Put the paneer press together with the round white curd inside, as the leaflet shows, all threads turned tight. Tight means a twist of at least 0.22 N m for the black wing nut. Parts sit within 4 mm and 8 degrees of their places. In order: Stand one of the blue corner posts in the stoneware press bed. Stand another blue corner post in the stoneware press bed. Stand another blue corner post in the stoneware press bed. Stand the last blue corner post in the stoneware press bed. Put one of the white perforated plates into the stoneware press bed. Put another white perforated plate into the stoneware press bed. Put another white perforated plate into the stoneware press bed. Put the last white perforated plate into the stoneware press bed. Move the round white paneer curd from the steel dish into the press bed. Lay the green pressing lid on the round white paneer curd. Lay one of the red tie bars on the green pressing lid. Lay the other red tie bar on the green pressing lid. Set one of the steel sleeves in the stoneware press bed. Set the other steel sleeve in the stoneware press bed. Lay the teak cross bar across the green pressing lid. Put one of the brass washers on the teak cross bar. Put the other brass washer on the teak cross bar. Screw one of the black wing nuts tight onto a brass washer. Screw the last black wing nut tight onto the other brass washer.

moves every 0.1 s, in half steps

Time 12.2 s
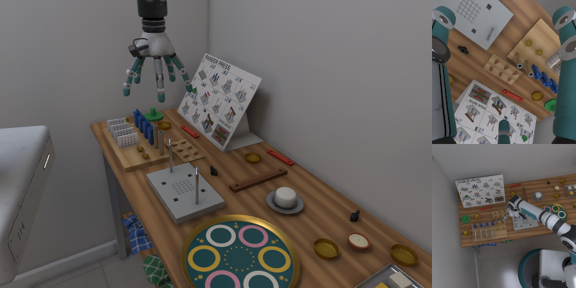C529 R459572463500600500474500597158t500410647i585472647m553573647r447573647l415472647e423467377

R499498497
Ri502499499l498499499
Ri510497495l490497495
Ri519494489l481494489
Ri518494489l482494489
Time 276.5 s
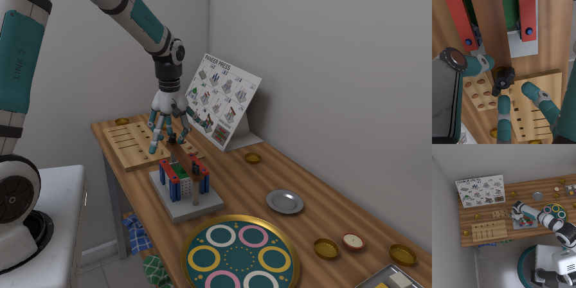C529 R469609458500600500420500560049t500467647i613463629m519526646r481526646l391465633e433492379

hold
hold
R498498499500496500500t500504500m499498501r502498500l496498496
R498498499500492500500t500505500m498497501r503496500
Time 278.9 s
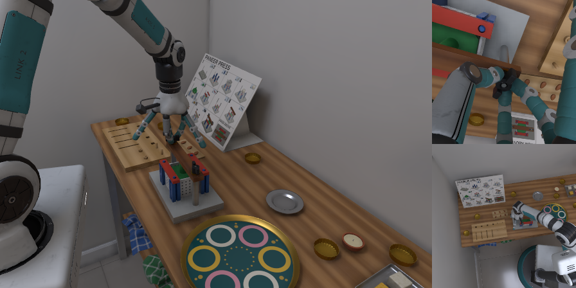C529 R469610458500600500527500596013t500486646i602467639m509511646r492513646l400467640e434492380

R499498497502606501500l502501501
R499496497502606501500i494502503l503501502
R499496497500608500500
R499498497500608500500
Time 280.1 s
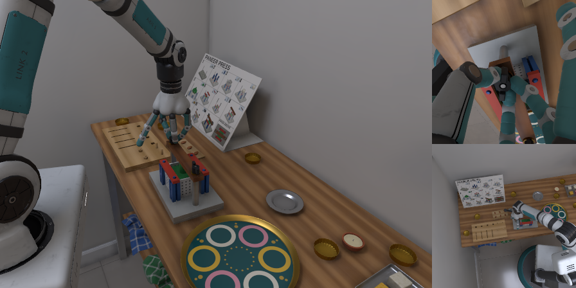C529 R469610458499600500569501428014t500486646i589471645m511508646r497516645l405469643e434492380

Rt502520487r497476489
Rt502520487m482492490r496476489
Rt501516491m490491493r500482492
Rt500506497m495498498r500494498
Rt500499500m500500499r500501500
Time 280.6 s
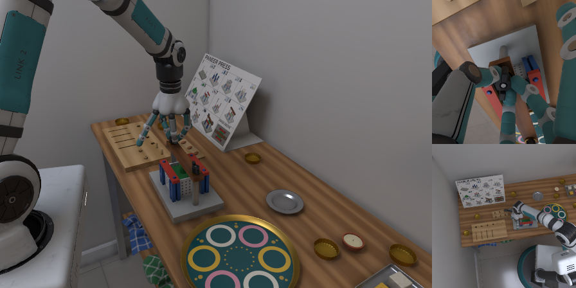C529 R469610458500600501569501427016t500485647i589471645m512508646r498517646l405469643e434492379

R497496497m500501500r499500500
R499496497t500500499r498500500
R499496497t500500499m499501499r497500500
Rt500498499m500503499r496502500
R499494497t500493499i508497496m502508499r491505500l494498496
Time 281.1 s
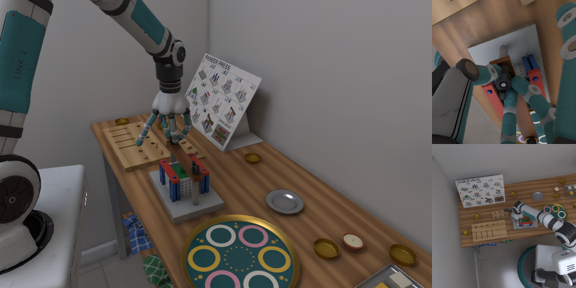C529 R469610458500600500568500427021t500482646i589471645m514510646r498519645l404469643e434492379

R499490497t500489500i515495491m504513500r488509501l491497493
R497482497t500487500i516495490m505513501r484511501l487496491
R495470496t500489500i514496490m505512501r482513500l488497491
R487440491t500490500i510497492m506510501r483509500l491497493
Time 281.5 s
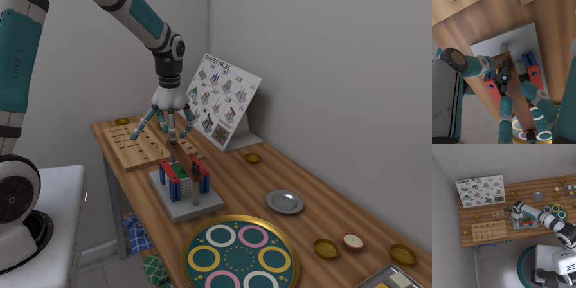C529 R469605458500600500568500427051t500468646i606465635m518525646r480531646l391465633e433491378

R474416484t500490501i507498494m506510501r491506501
R455414472t500491500i505498496m506509500l498499498
R445426466t500494500m504506500r501501501l499500499
R451448471
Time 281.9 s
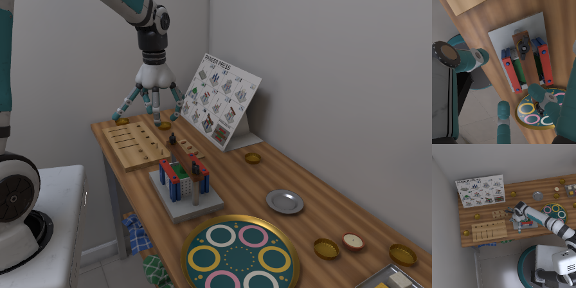C529 R459588452501600501568500427069t500458646i613463629m525534647r474535647l389464631e426485366

R467468479l498500498
R483486489
Rl497499497
hold
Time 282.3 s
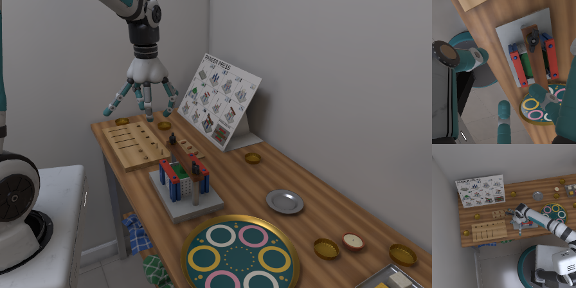C529 R456585450500600501568500427070t500457646i613463629m525535647r475535647l389464631e424484361

hold
hold
hold
hold
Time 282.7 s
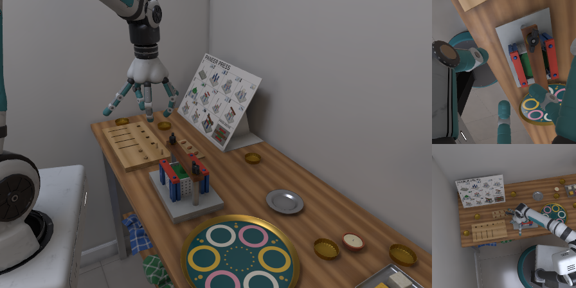C529 R456585450500600500568500427070t500457646i613463629m525535647r475535647l388464630e424484361

hold
hold
hold
hold
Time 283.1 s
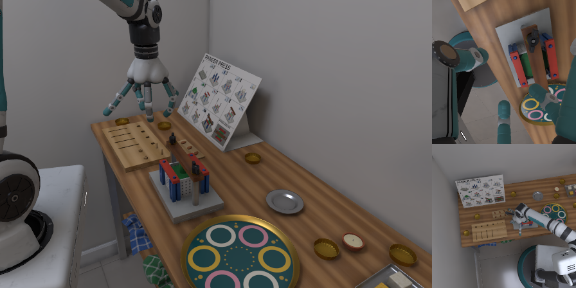C529 R456585450500600500568500427070t500457646i613463629m525535647r475535647l388464630e424484361

done
